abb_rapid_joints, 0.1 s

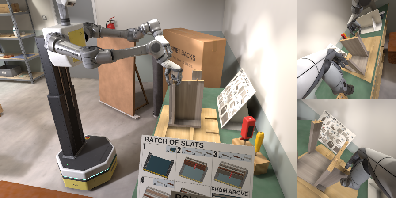R joints 73 47 -58 61 65 -62 27, 875 -333 1039, -1 0 -100, 100 6 -1, 19, tips 15 26 134, 17 76 136, 7 47 80, -11 43 72. L joints 77 28 -50 83 62 -75 24, 763 -24 1100, 0 0 -100, -77 64 0, 67, tips 12 -9 134, 25 -93 135, 7 -93 136, -12 -93 132. Torso joints 861. Base. Camera 976 -1449 1509, -20 87 -45, 98 20 -3
T_ROB_R: MoveAbsJ [73.2,46.7,-57.8,60.7,65.1,-61.6,26.7], vmax, fine, tool0;
T_ROB_R: g_MoveTo 19.0;
T_ROB_R: Set_thumb [14.6,26.2,134.1];
T_ROB_R: Set_index [16.6,75.5,135.8];
T_ROB_R: Set_middle [6.8,47.2,80.3];
T_ROB_R: Set_ring [-10.5,43.5,71.6];
T_ROB_L: MoveAbsJ [76.7,27.7,-49.6,82.9,62.1,-75.0,24.1], vmax, fine, tool0;
T_ROB_L: g_MoveTo 67.5;
T_ROB_L: Set_thumb [11.8,-9.2,133.8];
T_ROB_L: Set_index [25.0,-92.9,135.4];
T_ROB_L: Set_middle [6.7,-92.8,135.5];
T_ROB_L: Set_ring [-11.6,-93.3,131.6];
Set_torso [861.1];
Set_base [0.0,0.0,0.0];

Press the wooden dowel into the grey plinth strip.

T_ROB_R: MoveAbsJ [72.8,46.6,-57.8,60.8,64.8,-61.2,26.8], vmax, fine, tool0;
T_ROB_R: g_MoveTo 18.8;
T_ROB_R: Set_thumb [14.9,26.7,134.1];
T_ROB_R: Set_middle [6.7,47.7,80.2];
T_ROB_R: Set_ring [-10.4,43.4,72.0];
T_ROB_L: MoveAbsJ [76.7,27.8,-49.6,82.9,62.1,-75.0,24.2], vmax, fine, tool0;
T_ROB_L: Set_thumb [12.1,-8.4,134.2];
T_ROB_L: Set_index [25.7,-92.2,135.4];
T_ROB_L: Set_middle [6.7,-92.7,135.5];
T_ROB_L: Set_ring [-11.5,-93.4,131.6];
Set_base [-0.1,0.0,0.0];
